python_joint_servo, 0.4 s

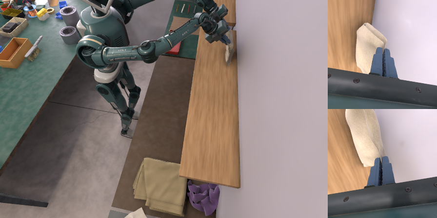R joints 102 4 -80 45 64 -62 -48, 740 -19 1291, 77 15 -62, 63 0 78, 4. L joints 111 17 -100 55 82 -53 -49, 739 104 1290, 76 -15 -63, 63 0 77, 3. Torso joints 494. Base. Camera 548 -892 1929, -9 52 -85, 98 18 0
right.servo_j([1.784, 0.062, -1.403, 0.779, 1.112, -1.079, -0.841])
right.gripper.move(0.004)
left.servo_j([1.931, 0.296, -1.749, 0.965, 1.435, -0.929, -0.854])
left.gripper.move(0.003)
torso.move(0.494)
base.move(0.000, 0.000, 0.000)

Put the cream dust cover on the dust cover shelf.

right.servo_j([1.764, 0.121, -1.423, 0.914, 1.181, -1.178, -0.776])
right.gripper.move(0.003)
left.servo_j([1.927, 0.343, -1.757, 1.077, 1.482, -1.016, -0.812])
left.gripper.move(0.000)
